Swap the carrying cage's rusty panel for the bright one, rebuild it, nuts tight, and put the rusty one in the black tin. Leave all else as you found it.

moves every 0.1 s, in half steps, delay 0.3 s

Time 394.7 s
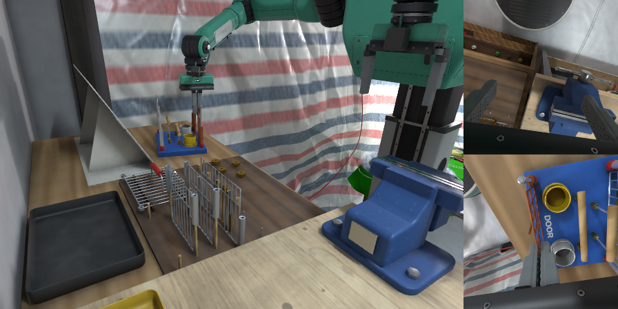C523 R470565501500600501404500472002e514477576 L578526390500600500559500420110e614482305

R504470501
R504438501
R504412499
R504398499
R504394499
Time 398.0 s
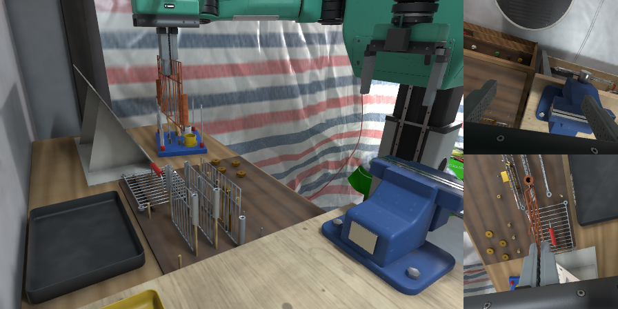C523 R470518392501600500411501454002e477479486 L578526390500600500559500420110e614482305

R501556417
R500574434498498501500
R499588456498498501500
R500596475498498501500
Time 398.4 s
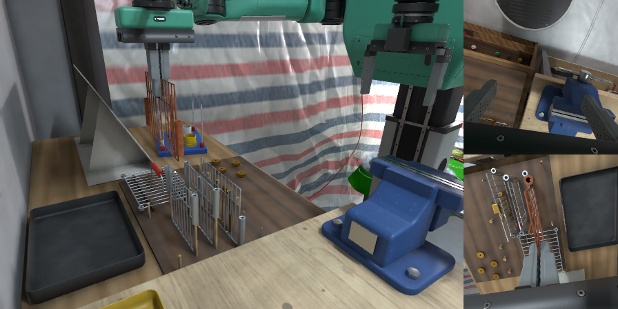C523 R470525370500600500413501451002e482480465 L578526390500600500559500420110e613482305

R499596492
R501580502
R499556504
R501528504
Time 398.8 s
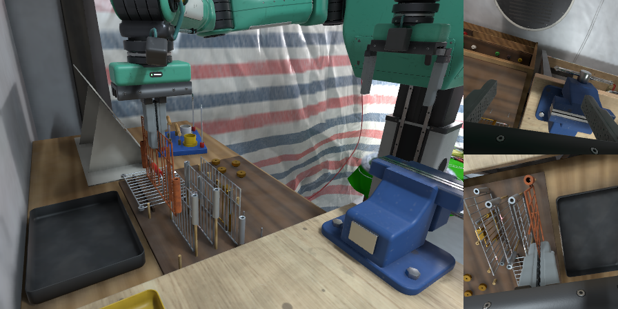C523 R470544361500600500414500449002e488488453 L578526389500600500559500420110e613482305

hold
hold
hold
R501500502
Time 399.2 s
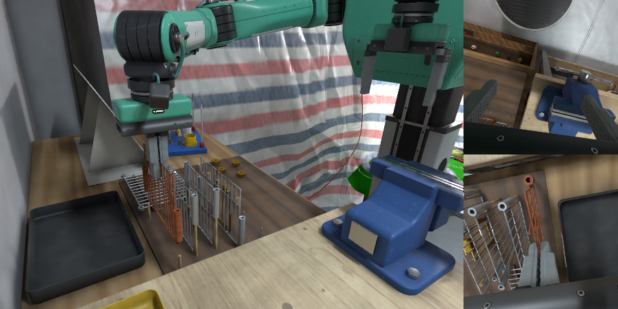C523 R470555361500600500414500449002e489494452 L578526390500600500559500420110e614482305

R501504502
R501508502
R501508502
R501508502
R501508504
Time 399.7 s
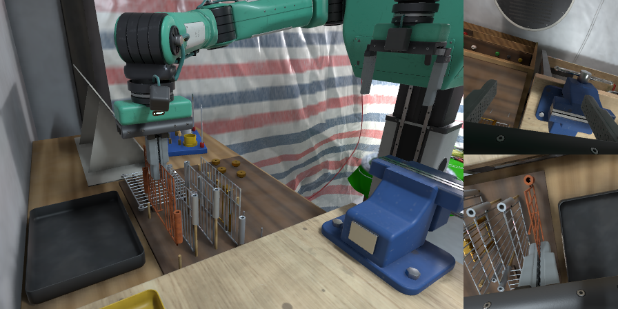C523 R470556361500600500414500449002e489495452 L578526390500600500559500420110e614482305

R501510504
R501510504
R501508502
R501508502501500502500
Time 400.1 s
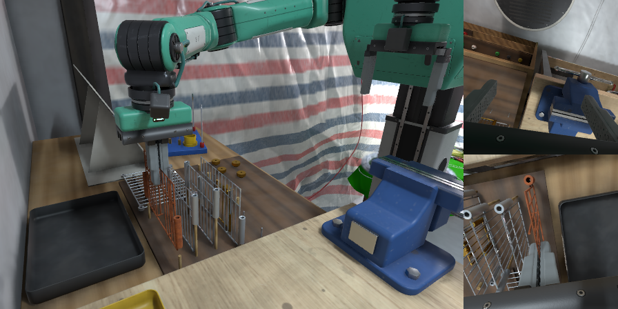C523 R470558361500600500414500449002e490496452 L578526390500600500559500420110e614482305

R501510502
R503510501
R503508503
R501508504
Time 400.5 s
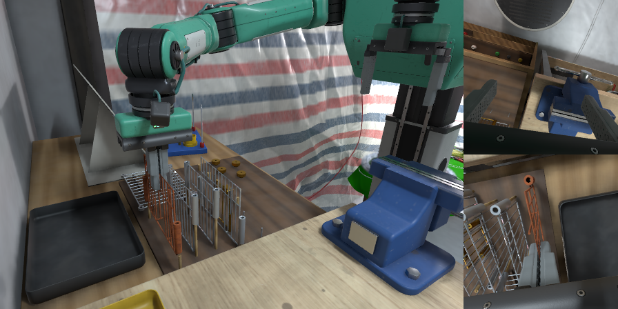C523 R470561361499600500414500449002e490497452 L578526390500600500559500420110e614482305

R501508504
R501510502
R499512503
R501508502
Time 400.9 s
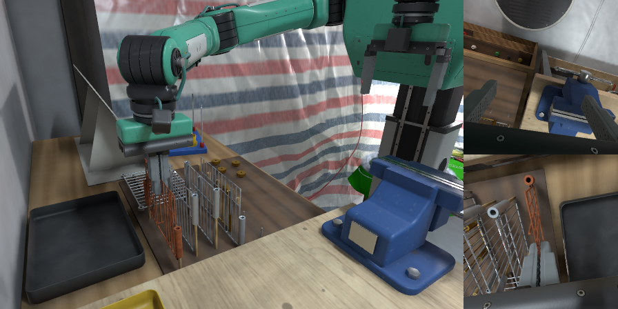C523 R470563361499600500414500449002e491498452 L578526390500600500559500420110e614482305

R501508504
R501508504
R501510504
R501510502
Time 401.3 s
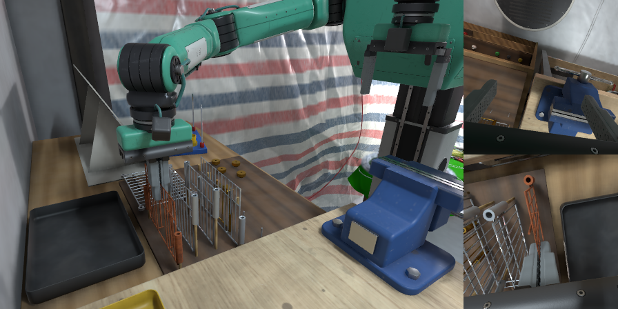C523 R470566361500600500414500449002e491499451 L578526390500600501559500420110e614482305

R501506502
hold
hold
R501498502
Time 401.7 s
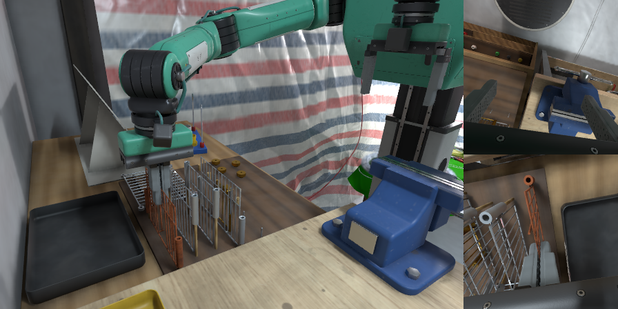C523 R470568361499600500414500449002e492500451 L578526390500600500559500420110e614482305

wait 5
R501498504500500500500
hold
R501498502500500500518
hold
hold
hold
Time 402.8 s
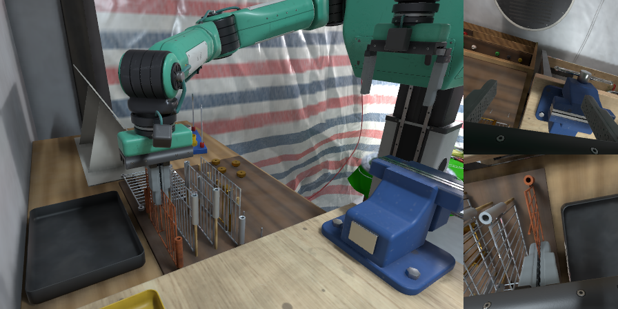C523 R470568361500600500414500449004e492500451 L578526390500600500559500420110e614482305

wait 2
R503474503
R503450503
R504438505498500501500
R510440509
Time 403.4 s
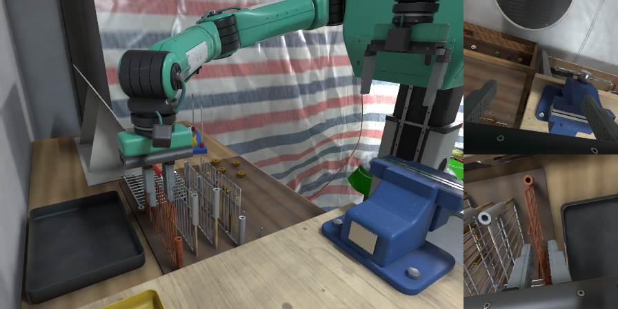C523 R470568361500600501414500449020e492500451 L578526390500600500559500420110e614482305

R529446522
R552458533500500500504
R568472544
R581482548501500497500
